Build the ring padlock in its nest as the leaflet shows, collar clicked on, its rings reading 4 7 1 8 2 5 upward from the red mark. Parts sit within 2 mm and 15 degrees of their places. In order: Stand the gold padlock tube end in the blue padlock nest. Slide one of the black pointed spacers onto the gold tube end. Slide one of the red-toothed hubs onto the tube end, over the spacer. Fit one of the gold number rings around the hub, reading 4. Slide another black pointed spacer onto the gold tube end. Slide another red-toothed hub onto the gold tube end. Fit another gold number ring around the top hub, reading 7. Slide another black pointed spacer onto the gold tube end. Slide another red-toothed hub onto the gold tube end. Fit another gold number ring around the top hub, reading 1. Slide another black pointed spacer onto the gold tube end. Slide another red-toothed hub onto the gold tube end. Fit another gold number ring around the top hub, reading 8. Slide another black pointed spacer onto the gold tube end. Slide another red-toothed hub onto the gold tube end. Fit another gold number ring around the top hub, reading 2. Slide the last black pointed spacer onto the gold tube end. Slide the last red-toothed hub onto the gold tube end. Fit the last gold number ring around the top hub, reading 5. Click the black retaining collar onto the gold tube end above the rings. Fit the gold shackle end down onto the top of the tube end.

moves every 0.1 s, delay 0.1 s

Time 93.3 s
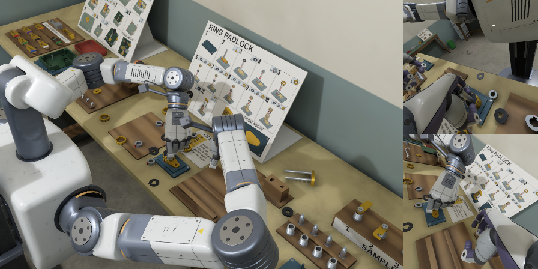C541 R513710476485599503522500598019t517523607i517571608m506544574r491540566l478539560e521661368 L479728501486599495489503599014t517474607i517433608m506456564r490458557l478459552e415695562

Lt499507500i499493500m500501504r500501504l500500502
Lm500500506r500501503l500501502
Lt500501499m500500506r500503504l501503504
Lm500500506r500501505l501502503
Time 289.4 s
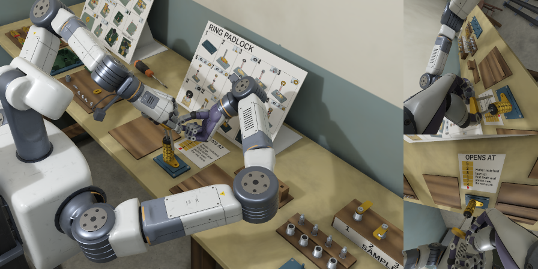C541 R486697497400502494502600500000t514540624i517552625m506544568r490542560l479540555e532681416 L480695493527587542416500554036t515489624i515418626m506457575r490460566l478461560e398645553

hold
hold
hold
hold
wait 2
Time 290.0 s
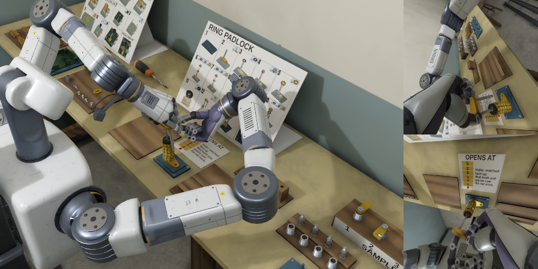C541 R486697497400502494502600500000t514540624i517552625m506544568r490542560l479540555e532681416 L480695493527587542416500554036t515489624i515418626m506457575r490460566l478461560e398645553

hold
hold
hold
hold
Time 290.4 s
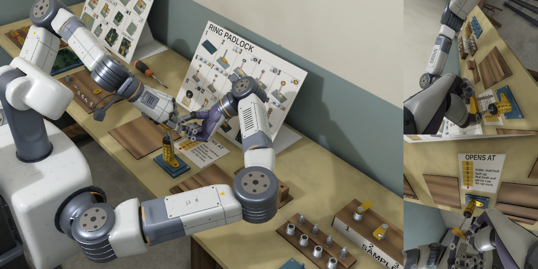C541 R486697497400502494502600500000t514540624i517552625m506544568r490542560l479540555e532681416 L480695493527587542416500554036t515489624i515418626m506457575r490460566l478461560e398645553

hold
hold
hold
hold
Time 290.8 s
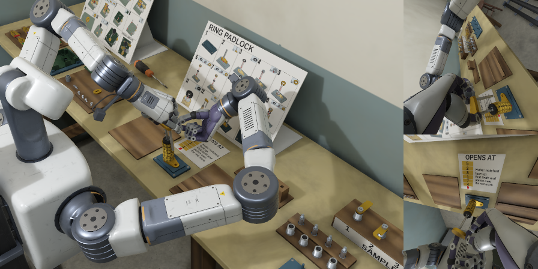C541 R486697497400502494502600500000t514540624i517552625m506544568r490542560l479540555e532681416 L480695493527587542416500554036t515489624i515418626m506457575r490460566l478461560e398645553

hold
hold
hold
hold
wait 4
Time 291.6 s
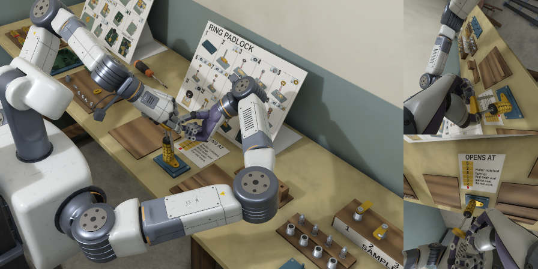C541 R486697497400502494502600500000t514540624i517551625m506544568r490542560l479540555e532681416 L480695493527587542416500554036t515489624i515418626m506457575r490460566l478461560e398645553

hold
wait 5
Ri500499500
hold
hold
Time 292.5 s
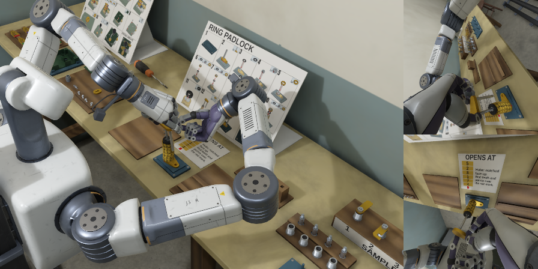C541 R486697497400502494502600500000t514540624i517552625m506544568r490542560l479540555e532681416 L480695493527587542416500554036t515489624i515418626m506457575r490460566l478461560e398645553

hold
hold
hold
hold
hold
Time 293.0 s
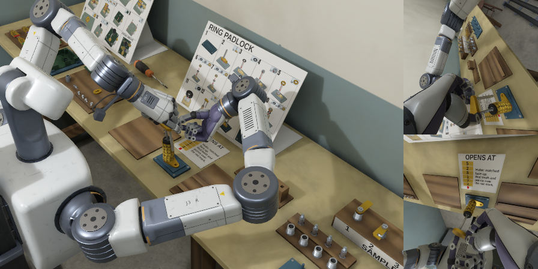C541 R486697497400502494502600500000t514540624i517551625m506544568r490542560l479540555e532681416 L480695493527587542416500554036t515489624i515418626m506457575r490460566l478461560e398645553

hold
hold
hold
hold
hold
